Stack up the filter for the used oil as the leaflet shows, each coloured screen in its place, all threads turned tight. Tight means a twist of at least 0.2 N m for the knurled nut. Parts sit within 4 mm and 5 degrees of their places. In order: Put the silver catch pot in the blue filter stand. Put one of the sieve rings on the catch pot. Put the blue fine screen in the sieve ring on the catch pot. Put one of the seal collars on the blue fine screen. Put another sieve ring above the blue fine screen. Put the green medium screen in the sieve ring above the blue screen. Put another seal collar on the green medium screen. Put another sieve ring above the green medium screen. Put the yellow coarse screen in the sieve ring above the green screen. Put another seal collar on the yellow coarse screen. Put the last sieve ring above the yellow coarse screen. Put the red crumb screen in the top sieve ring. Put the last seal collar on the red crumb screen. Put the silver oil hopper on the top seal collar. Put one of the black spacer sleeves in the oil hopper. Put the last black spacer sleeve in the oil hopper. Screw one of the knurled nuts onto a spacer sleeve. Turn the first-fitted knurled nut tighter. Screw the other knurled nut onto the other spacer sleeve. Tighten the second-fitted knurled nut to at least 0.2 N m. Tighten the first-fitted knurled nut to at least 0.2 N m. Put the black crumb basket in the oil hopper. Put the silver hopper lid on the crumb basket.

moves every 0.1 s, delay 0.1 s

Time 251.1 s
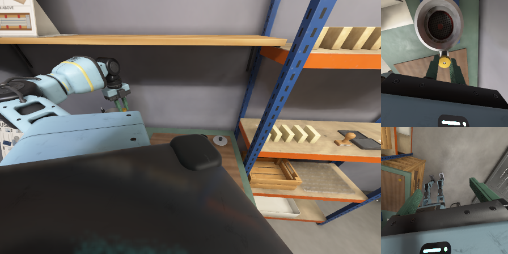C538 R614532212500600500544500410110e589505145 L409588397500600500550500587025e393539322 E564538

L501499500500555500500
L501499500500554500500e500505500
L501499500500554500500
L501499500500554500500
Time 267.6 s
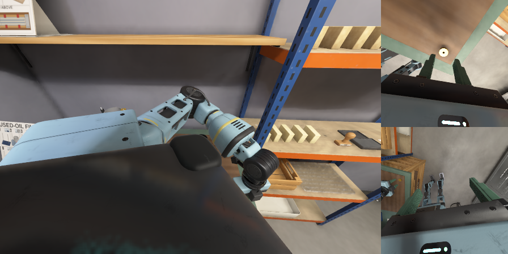C538 R613531212500600500544500410110e589505145 L549632306500600500598500520042e498557360 E564538

L499527498
L499530498
L499524498
L500515500e503505497
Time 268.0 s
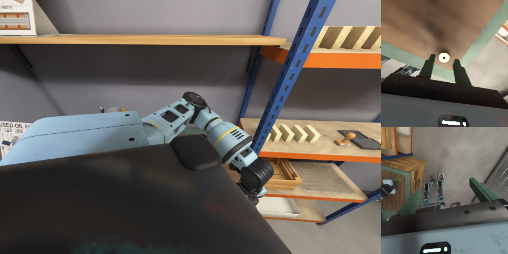C538 R613531212500600500544500410110e588505145 L549643305500600500598500520042e499563358 E564538

L500507500
hold
hold
L500500500500500500460
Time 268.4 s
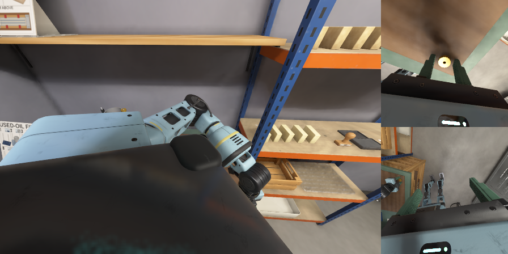C538 R614531212500600500544500410110e589505146 L549647305500600500598500520042e500564358 E564538

L501500500500500500460
L500500500500500500466
L500500500
L500498500
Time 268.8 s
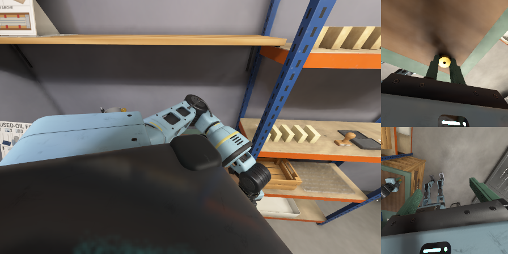C538 R614531212500600500544500410110e589505145 L549647305500600500598500520025e500564358 E564538

L500488501
L497478503500499500500
L486473512500494500500
L475474521500489501500
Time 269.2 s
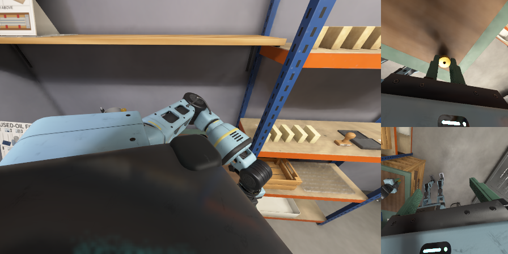C538 R614531212500600500544500410110e588505145 L549643306500600500598500520024e499562359 E564538

L467478528500485501500
L463483531500483500500e445487513
L462485532500482500500e441487509
L461486533500482501500e439489504
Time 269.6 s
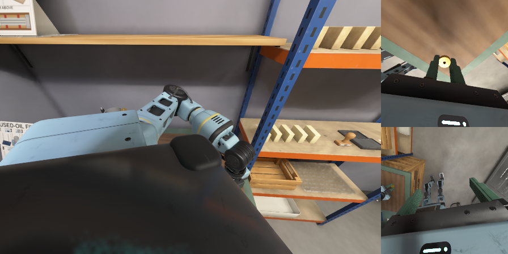C538 R614532212500600500544500410110e589505145 L535632317500600500591500541024e479556365 E564538

L462486533500482501500
L463485532500482500500
L462485533500482500500
L462486533500482501500
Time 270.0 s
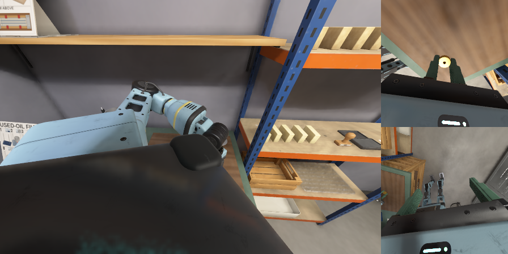C538 R614532212500600500544500410110e589505146 L518626332501600500576500564024e450552365 E564538

L462485533501481501500
L462486533501482501500
L463486533500482500500e454501473
L463485533500482500500e459503472
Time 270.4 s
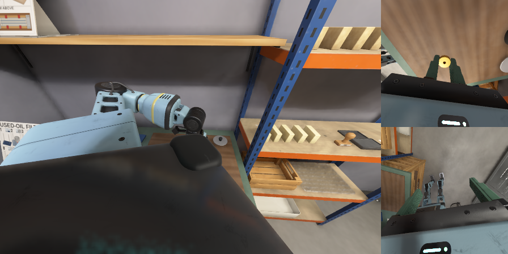C538 R614532212500600500544500410110e589505146 L503620345500600500558500581024e425551356 E564538

L462485533501482501500e463504472
L462486533501482501500
L461486533500482501500
L461484533500482500500
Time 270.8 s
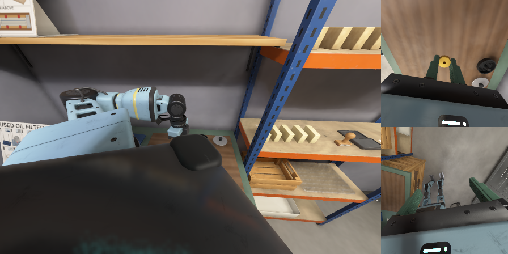C538 R614532212500600500544500410110e589506146 L483612361500600500530500595024e408552343 E564538

L461485531500482500500e483503480
L460485531501482501500e485504482
L460484531501482501500e489501485
L460484530500482501500e491499488
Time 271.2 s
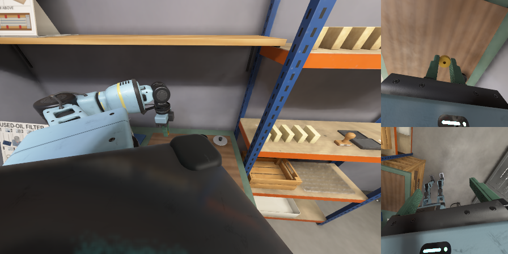C538 R614532212500600500544500410110e589505146 L465606375500600500502500600024e400553334 E564538

L459484530500481501500e493499491
L459484529501481500500e495498493
L458485528501482501500e497497495
L457484528500482501500e499496498
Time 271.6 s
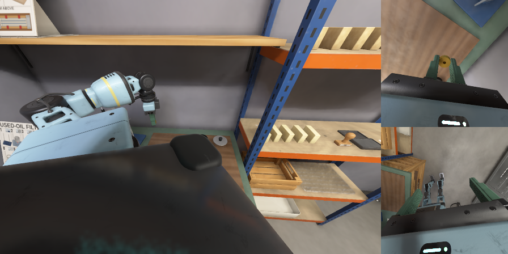C537 R614532212500600500544500410110e589505146 L447598387500600500474500597024e397552329 E564538

L457483527500482500500e501495502
L458483527501482501500e502493504
L458484527501482501500e504484506
L457484526500482501500e506482508
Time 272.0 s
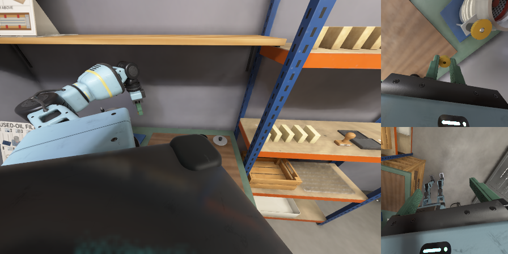C538 R614532212500600500544500410110e589505146 L428591399500600500448501586024e397550330 E564538

L455484524501482501500
L455485520501482501500
L459489511500483501500
L465493504500483501500
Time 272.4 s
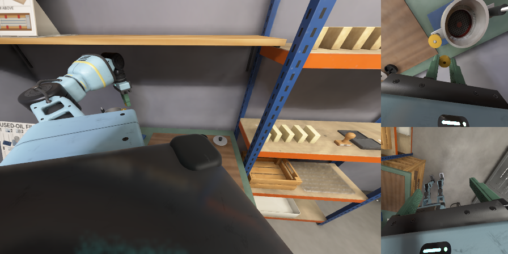C538 R614532212500600500544500410110e589505146 L408584408500600500427501568024e400544333 E564538

L469496499501483501500
L469497495501482501500
L470498492500482500500
L471499490500482500500
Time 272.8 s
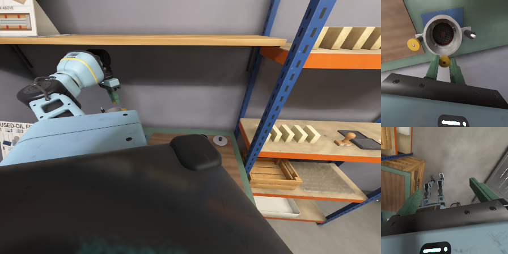C538 R614532212500600500544500410110e589505146 L393582408500600500411500546024e400542333 E564538

L471499489500482500500
L472499489500483500500
L478500491500487501500
L485501494500491501500
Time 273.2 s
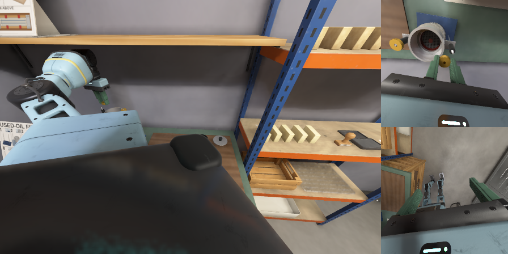C538 R614532212500600500544500410110e589505146 L380582403500600500402501520024e398542330 E564538

L492500497500495500500
hold
hold
hold
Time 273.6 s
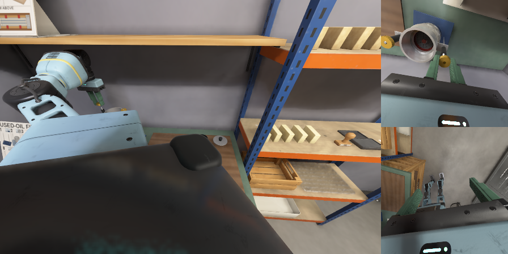C538 R614532212500600500544500410110e589505146 L376582401500600500401500512024e397542329 E564538

hold
L501501500
L502503500
L502505499
L501505499
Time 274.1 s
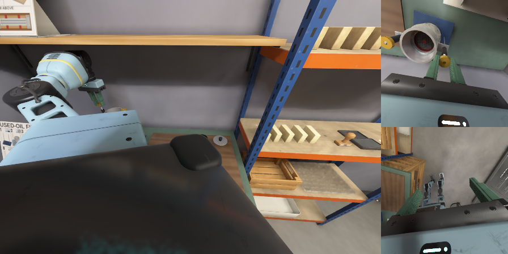C538 R614532212500600500544500410110e589505146 L377583401500600500401500512024e397542329 E564538

L500505500
L500506500
L500506500
L500505500
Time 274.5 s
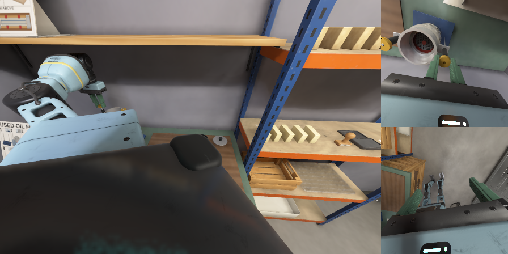C538 R614532212500600500544500410110e589505146 L377585401500600500401500512024e396543328 E564538

L500498500
hold
L501498500
hold
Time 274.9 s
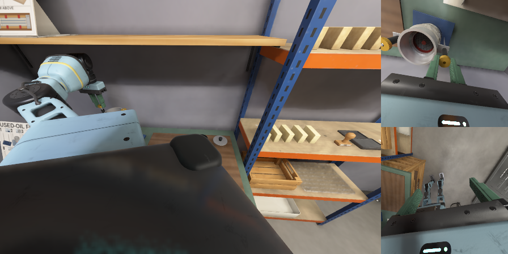C538 R614532212500600500544500410110e589505146 L377585401500600500401500512024e396543328 E564538

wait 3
L500501500
hold
L500501499
hold
L500502499
hold
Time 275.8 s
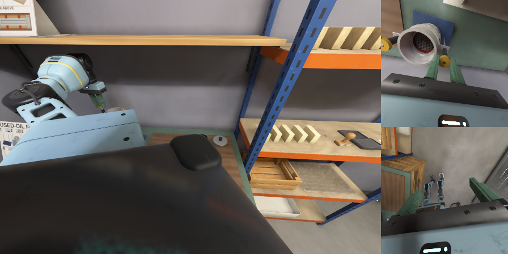C538 R614532212500600500544500410110e589505146 L377585401500600500401500512024e396543328 E564538

L500501500
hold
hold
hold
L500501500
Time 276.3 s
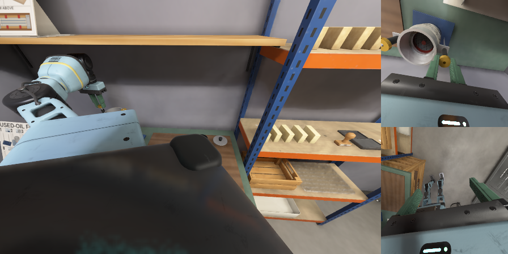C538 R614532212500600500544500410110e589505146 L377585401500600500401500512024e396543328 E564538

hold
hold
L500501499
hold
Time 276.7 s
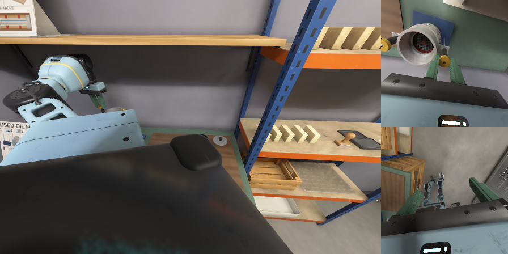C538 R614532212500600500544500410110e589505146 L377586401500600500401500512024e396544328 E564538

L500501500
hold
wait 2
L500499500
L500497499
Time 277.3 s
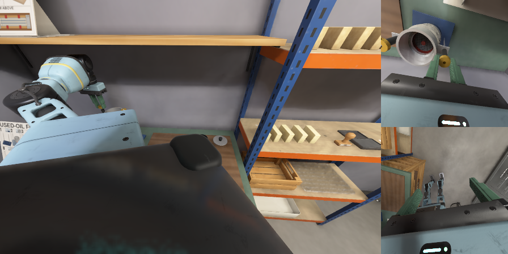C538 R614532212500600500544500410110e589505146 L377586401500600500401500512024e396544328 E564538

L500495499
L501496499
L501498498
L500500499
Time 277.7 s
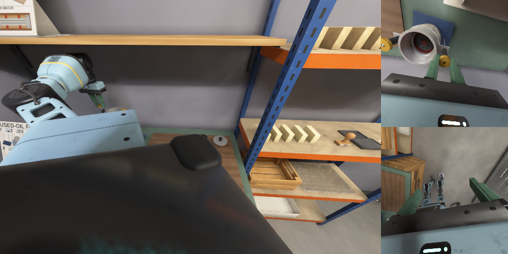C538 R614532212500600500544500410110e589505146 L377585401500600500401500512024e396543328 E564538

L499502500
L500503500
L500503500
L500500500
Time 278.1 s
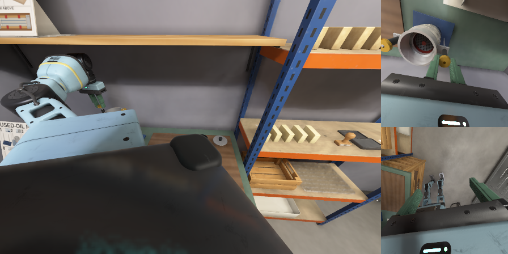C538 R614532212500600500544500410110e589505146 L377585401500600500401500512024e396543328 E564538

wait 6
L500501500
L500501501
hold
L499501502
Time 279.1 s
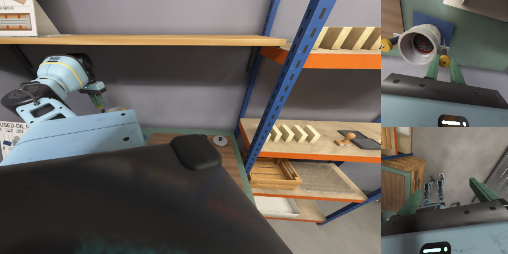C537 R614532212500600500544500410110e589505146 L377585401500600500401500512024e396543328 E564538

hold
L499501500
L500501499
L501501498
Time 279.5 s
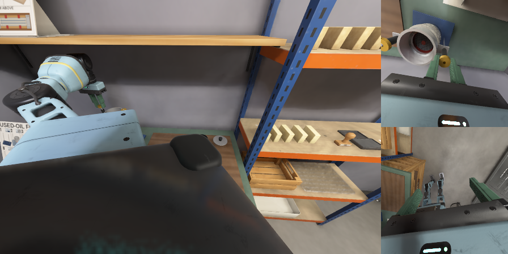C538 R614532212500600500544500410110e589505145 L376585401500600500401500512024e396543328 E564538

hold
L501501499
hold
L501500500
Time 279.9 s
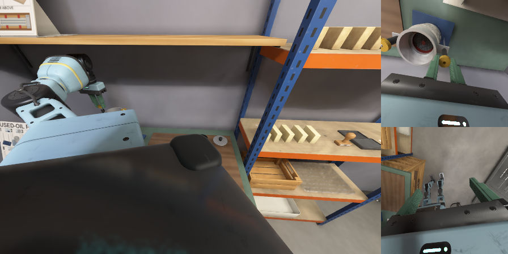C538 R614532212500600500544500410110e589505145 L377586401500600500401500512024e396544327 E564538

L501500500
L501501500
hold
L500501499
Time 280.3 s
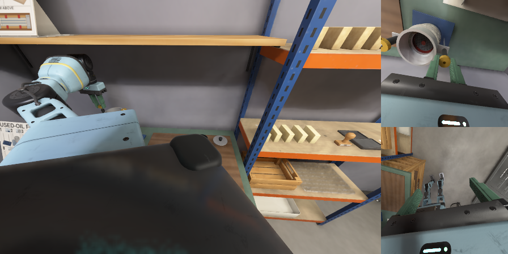C538 R614532212500600500544500410110e589505146 L377586401500600500401500512024e396544328 E564538

hold
hold
hold
L500498500
L500496499
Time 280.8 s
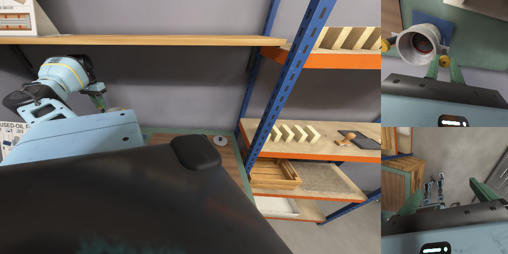C538 R614532212500600500544500410110e589505145 L377586401500600500401500512024e396544328 E564538

L499495499
L499496499
L499498500
hold
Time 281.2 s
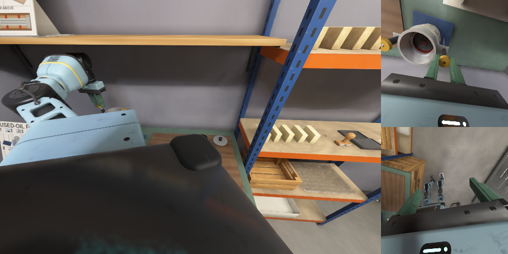C538 R614532212500600500544500410110e589505146 L376584401500600500401500512024e396543328 E564538

L500502500
L500503500
L500503500
L500500500
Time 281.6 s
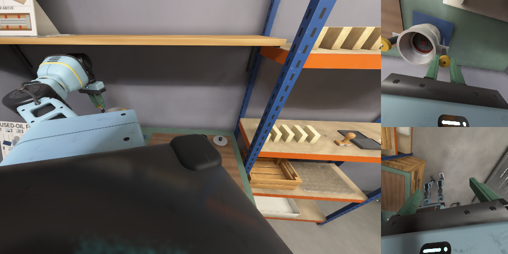C538 R614532212500600500544500410110e589505146 L376585401500600500401500512024e396543328 E564538

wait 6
L500501500
hold
L501501501
L502501501
